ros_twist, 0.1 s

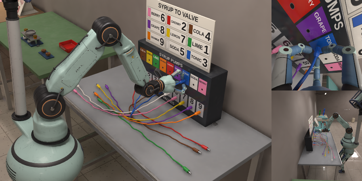R 650 -115 203, 98 0 -21, 11 -86 50, 29, tips 0 -22 133, 20 11 132, -19 11 132. Base. Camera -477 -1204 1101, 52 68 -52, 79 -61 0

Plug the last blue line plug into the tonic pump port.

twist: {linear: {x: 0.000, y: 0.000, z: 0.000}, angular: {x: 0.00, y: 0.00, z: 0.00}}
gripper: {position: 0.020}
thumb: {thumb_x: 0.000, thumb_y: 0.030, thumb_z: 0.000}
index: {index_x: -0.020, index_y: -0.011, index_z: 0.000}
middle: {middle_x: 0.021, middle_y: -0.016, middle_z: -0.001}
cmd_vel: {linear: {x: 0.000, y: 0.000}, angular: {z: 0.00}}
